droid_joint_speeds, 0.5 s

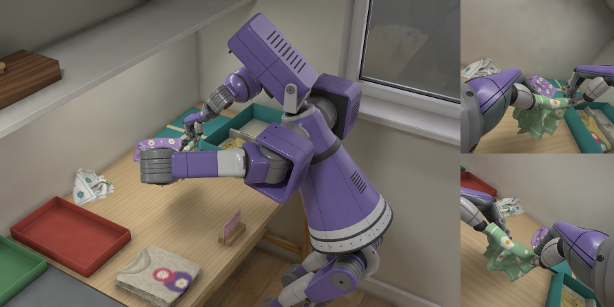R joints 118 40 -97 117 52 -72 83, 516 -56 186, -1 9 -100, 100 7 0, 0, tips 15 37 125, 21 50 126, 4 51 125, -12 47 121. L joints 129 47 -133 115 152 18 8, 516 32 175, 0 -83 -56, -100 1 0, 0, tips 15 -42 126, 21 -54 127, 2 -49 126, -13 -47 122. Torso joints 424. Base. Camera -515 1331 1281, 44 -70 -55, -85 -53 0

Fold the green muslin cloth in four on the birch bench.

[-0.07, -0.20, -0.06, -0.27, -0.23, 0.09, 0.01, 1.00, 0.000, 0.000, 0.000, 0.000, 0.000, 0.000, 0.000, 0.000, 0.000, 0.000, 0.000, 0.000, -0.58, 0.08, 0.58, -0.41, -0.50, -0.26, 0.12, 1.00, 0.000, 0.000, 0.000, 0.000, 0.000, 0.000, 0.000, 0.000, 0.000, 0.000, 0.000, 0.000, 0.002, 0.000, 0.000, 0.000]
